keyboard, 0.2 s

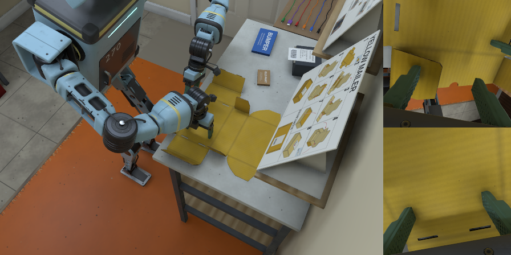R -19 1117 697, 0 100 0, 88 0 -48, 90. L -50 1074 847, -22 90 -38, -44 -44 -79, 70. Base. Camera 1951, -4 84 54, 100 4 0

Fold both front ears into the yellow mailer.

L> a2 f10 s4 k4 j2 x2
